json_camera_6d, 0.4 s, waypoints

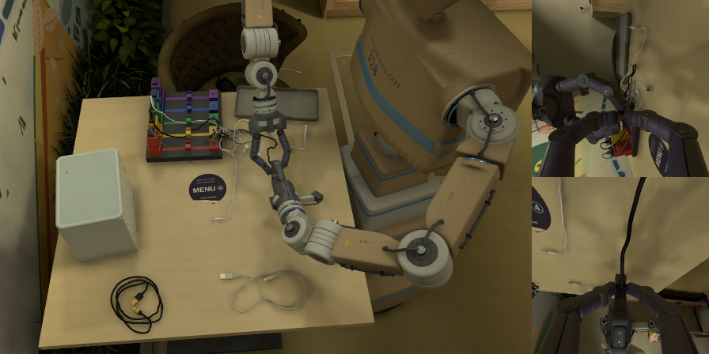R 18 -21 1255, 13 94 31, 97 -18 16, 8, tips 0 -11 145, 0 13 146. L 19 -18 1257, -24 -62 75, 4 76 65, 2, tips 0 10 130, 0 -9 131. Base. Camera 1124, 1 -57 -82
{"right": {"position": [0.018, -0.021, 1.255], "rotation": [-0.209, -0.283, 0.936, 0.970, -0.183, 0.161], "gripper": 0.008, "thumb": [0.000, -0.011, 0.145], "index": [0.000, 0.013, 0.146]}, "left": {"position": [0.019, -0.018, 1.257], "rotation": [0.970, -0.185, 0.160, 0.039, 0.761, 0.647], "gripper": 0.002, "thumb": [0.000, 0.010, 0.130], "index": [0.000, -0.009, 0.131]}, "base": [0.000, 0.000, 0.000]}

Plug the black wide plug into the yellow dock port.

{"right": {"position": [0.018, -0.022, 1.254], "rotation": [-0.209, -0.282, 0.936, 0.970, -0.183, 0.161], "gripper": 0.000, "thumb": [0.000, 0.023, 0.120], "index": [0.000, -0.036, 0.103]}, "left": {"position": [0.019, -0.018, 1.257], "rotation": [0.969, -0.187, 0.159, 0.040, 0.762, 0.646], "gripper": 0.018, "thumb": [0.000, 0.020, 0.129], "index": [0.000, -0.019, 0.130]}, "base": [0.000, 0.000, 0.000]}
